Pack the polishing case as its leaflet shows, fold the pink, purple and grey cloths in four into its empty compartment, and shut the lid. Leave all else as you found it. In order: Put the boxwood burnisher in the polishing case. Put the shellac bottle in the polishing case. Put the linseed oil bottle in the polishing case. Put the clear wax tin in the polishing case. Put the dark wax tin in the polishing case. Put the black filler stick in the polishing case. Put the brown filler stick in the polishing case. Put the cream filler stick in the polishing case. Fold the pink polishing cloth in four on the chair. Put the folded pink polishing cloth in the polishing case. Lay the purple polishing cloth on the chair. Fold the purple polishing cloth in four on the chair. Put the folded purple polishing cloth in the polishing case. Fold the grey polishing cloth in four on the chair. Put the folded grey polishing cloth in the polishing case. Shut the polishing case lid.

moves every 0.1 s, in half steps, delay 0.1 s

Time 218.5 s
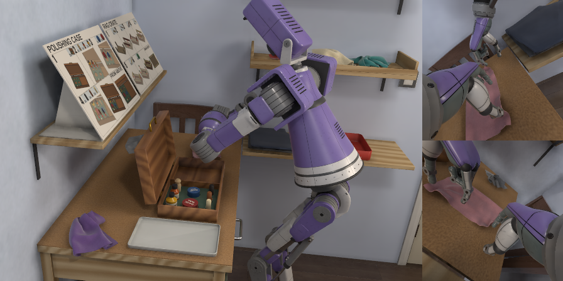C523 R526697728496600500400496498032t515514625i515579625m506543574r490540566e625657716 L518694690500600501502501400045t515494624i515412625m507456574r490460566e501655593

R504478502 L486470461t500497500i500503500r500501500
R502476503 L478470447502500499500t500497500i500503500r500501500
R499476506500498500500 L474474438t501491500i501509500m500500498r500500498
R491476508500492500500 L473478436502502499500t500496500i500504500m500500501r500499500e480478431
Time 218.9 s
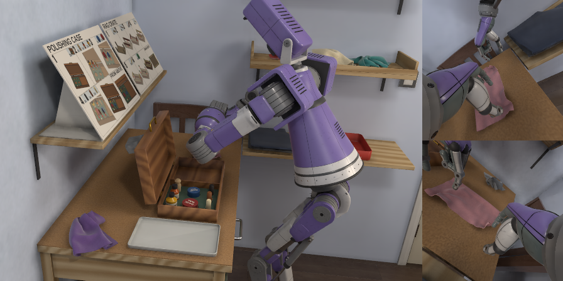C523 R527693729496600500400496498032t515514625i515579625m506543574r490540566e625655718 L514688679500600502502502400036t515488624i515418625m507456573r490460565e497653582

R485476513500486500500 L473476436t500496500i500505500m499500500
R479476515500484500500 L474476438502500499500t500501500i500501500m500500501
R476478514500486500500 L476478444t500499500i500503500
R481484511500490500500 L482486456500500500500t501491499i501509499m500500498r500500498
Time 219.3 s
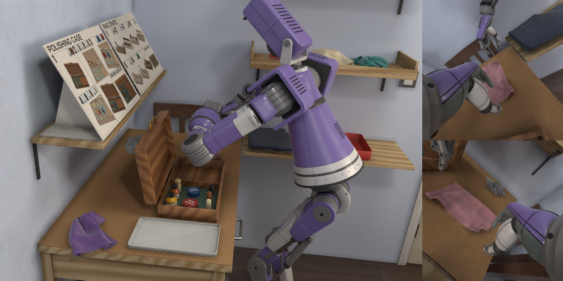C523 R523687732496600500401496487032t515514625i515579625m506543574r490540566e619653722 L508682666500600504502504400031t515485624i515423625m506456574r490459566e494648568

R489492505500494500500 L489490473t500498500i500502500m500500501r500501500
R495496503 L495496489i500498500m500500501
Li499495500r500500501
L500500500
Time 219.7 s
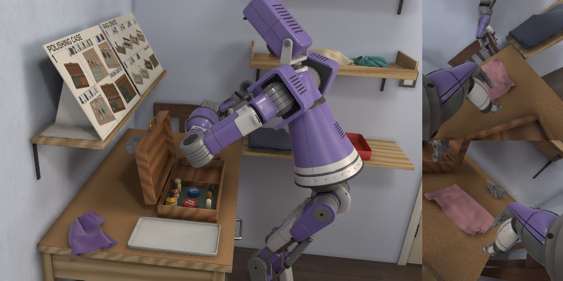C523 R521686732496600500401496484032t515514625i515579625m506543574r490540566e617652723 L507681662500600504502504400027t515483624i515424625m506456574r490460566e494646564

hold
R499502498 L498502501
R494504495499500498500 L496506508
R485510488499502496500 L491514518497500499500
R472518480501506494500 L481528532493500500500
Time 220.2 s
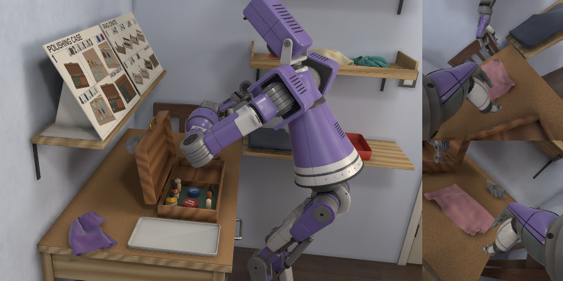C523 R520687732497600499401497485032t515514625i515579625m506543574r490540566e615653722 L506682663500600503502503400028t515483624i515423625m506456574r490460566e494647566

R461526471502510492500 L475538546493500500500
R456528467502510492500 L473542552493500500500
R456530464502510492500 L471544554491500501500
R461530468502510492500 L475544546493500500500
